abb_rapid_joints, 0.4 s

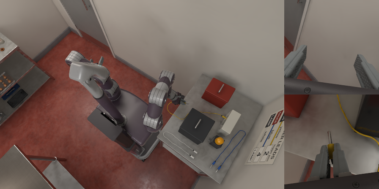R joints -16 39 56 87 -102 42 2, 398 -245 87, 30 -60 -74, -90 -44 0, 12. L joints 102 2 49 128 -71 -75 -161, 204 490 355, 83 50 -26, 56 -78 28, 94. Torso joints 865. Base. Camera -132 -384 1451, 26 32 -91, 61 -78 -10
T_ROB_R: MoveAbsJ [-15.6,38.8,55.7,87.1,-102.4,42.1,2.2], vmax, fine, tool0;
T_ROB_R: g_MoveTo 12.1;
T_ROB_L: MoveAbsJ [102.2,1.6,48.6,128.0,-71.2,-74.7,-161.4], vmax, fine, tool0;
T_ROB_L: g_MoveTo 94.0;
Set_torso [864.8];
Set_base [0.0,0.0,0.0];

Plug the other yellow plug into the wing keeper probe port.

T_ROB_R: MoveAbsJ [-21.6,34.9,60.7,94.4,-87.9,41.8,14.2], vmax, fine, tool0;
T_ROB_R: g_MoveTo 0.0;
T_ROB_L: MoveAbsJ [102.2,1.6,48.6,128.1,-71.3,-74.7,-161.4], vmax, fine, tool0;
Set_base [0.0,-0.1,0.0];
